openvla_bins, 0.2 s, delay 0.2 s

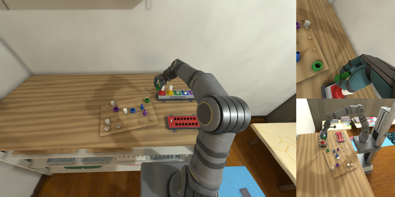R 66 -72 705, -2 69 72, -61 -58 54, 13, tips 13 26 104, 21 52 106, 6 51 105. Base. Camera 583, 0 -70 -72

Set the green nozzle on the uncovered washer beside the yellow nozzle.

163 121 135 128 132 133 0 129 127 129 128 128 128 128 128 128 128 128 128
